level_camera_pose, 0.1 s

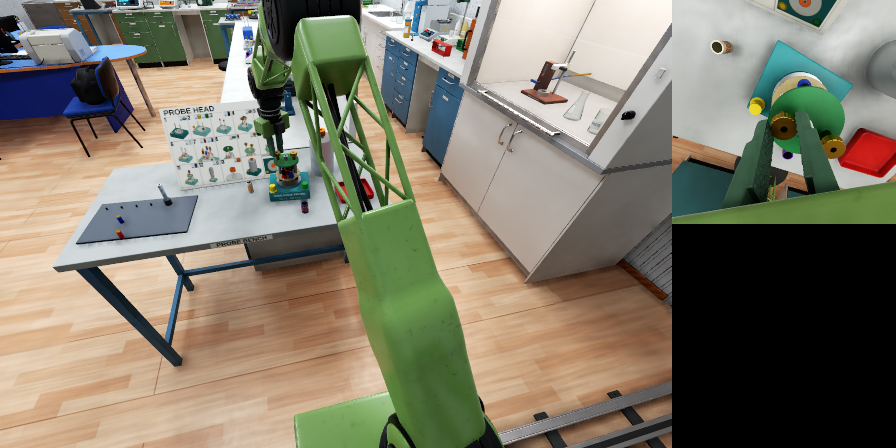R -209 517 903, 0 100 0, 64 0 77, 25. Base. Camera 679, 0 69 73, 100 0 0
R448629476500600500564500577025 B500500500

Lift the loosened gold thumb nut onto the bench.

R448629476500600500534500594019
